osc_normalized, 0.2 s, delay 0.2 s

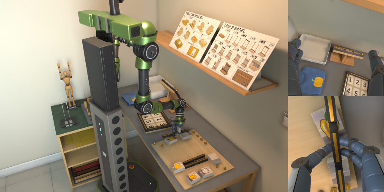R 312 -275 78, -14 15 -98, 41 91 8, 11, tips 0 -14 145, 12 14 147, -12 14 146. L 475 323 580, 81 -18 -55, -14 -98 11, 126, tips 0 75 145, 12 -74 147, -12 -74 147. Base. Camera -790 -1274 1268, 54 67 -50, 77 -64 -3

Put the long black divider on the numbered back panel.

[0.098, 0.259, 0.001, -0.014, 0.006, 0.372, 1.00, 0.000, 0.000, 0.000, 0.000, 0.000, 0.000, 0.000, 0.000, 0.000, 0.000, 0.000, 0.000, 0.000, 0.000, 0.000, -1.00, 0.000, 0.000, 0.000, 0.000, 0.000, 0.000, 0.000, 0.000, 0.000, 0.000, 0.000, 0.000]
